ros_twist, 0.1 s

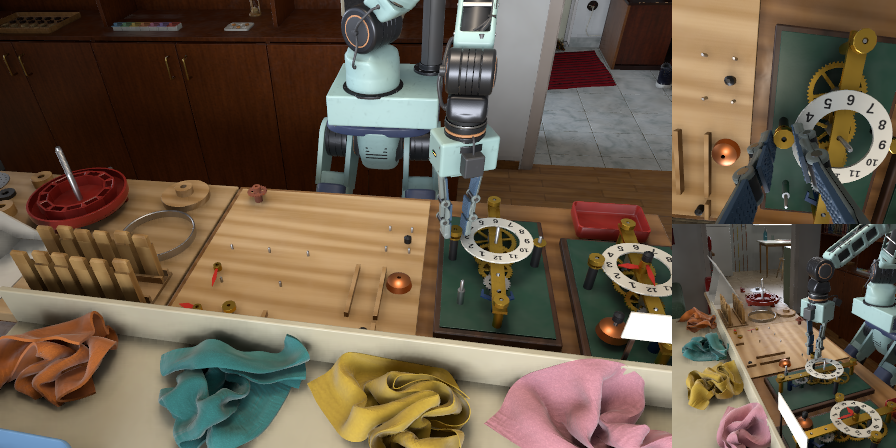R 491 219 104, 0 0 -100, -37 93 0, 24. Base. Camera 1243 195 681, -77 -20 -61, -21 98 -6

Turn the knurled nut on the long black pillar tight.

twist: {linear: {x: 0.000, y: 0.000, z: 0.000}, angular: {x: 0.01, y: -0.01, z: -0.39}}
gripper: {position: 0.013}
cmd_vel: {linear: {x: 0.000, y: 0.000}, angular: {z: 0.00}}
